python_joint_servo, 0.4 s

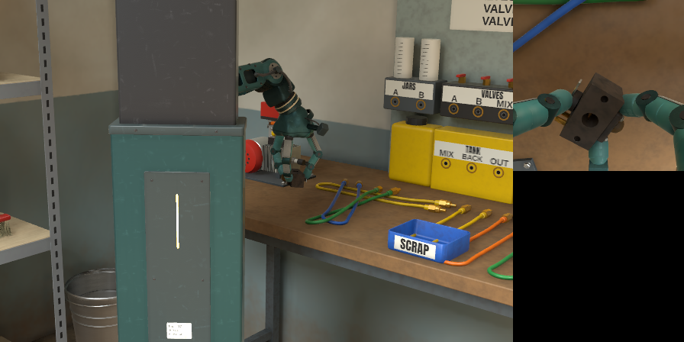R joints 42 -13 107 -23 -61 -142, 262 -213 85, 1 1 -100, -25 97 1, 42, tips 0 -35 152, 23 13 151, -23 13 151. Torso joints 818. Base. Camera -1410 -169 505, 97 2 -24, 3 -100 1
arm.servo_j([0.736, -0.234, 1.876, -0.399, -1.067, -2.470])
arm.gripper.move(0.042)
arm.move_thumb(0.000, -0.035, 0.152)
arm.move_index(0.023, 0.013, 0.151)
arm.move_middle(-0.023, 0.013, 0.151)
torso.move(0.818)
base.move(0.000, 0.000, 0.000)

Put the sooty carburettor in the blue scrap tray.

arm.servo_j([1.102, -0.158, 1.807, -0.397, -1.070, -2.491])
arm.gripper.move(0.027)
arm.move_thumb(0.000, -0.010, 0.143)
arm.move_index(0.008, -0.007, 0.140)
arm.move_middle(-0.012, 0.000, 0.144)
